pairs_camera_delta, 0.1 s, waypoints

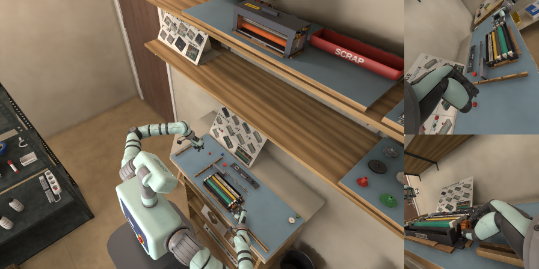R 188 421 1463, -47 -34 81, 72 -69 12, 9, tips 13 25 104, 13 56 105, 5 37 53. L -21 101 1616, 4 67 74, -96 -18 21, 0, tips 18 -37 68, 15 -39 104, 5 -36 63. Base. Camera 1418, -3 -67 -74

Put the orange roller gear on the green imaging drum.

R: position x=-1 y=-1 z=+1 rotation rx=-0.3 ry=+0.8 rz=+0.2 grip=-9 thumb thumb_x=+1 thumb_y=+6 thumb_z=-1 index index_x=+1 index_y=-6 index_z=-1 middle middle_x=+0 middle_y=+0 middle_z=+0 | L: position x=+0 y=-1 z=+0 rotation rx=-0.1 ry=+0.0 rz=+0.0 thumb thumb_x=+1 thumb_y=+0 thumb_z=+1 index index_x=-1 index_y=-2 index_z=+1 middle middle_x=+0 middle_y=+0 middle_z=+0 | base forward=+0 left=-1 turn_left=+0.0
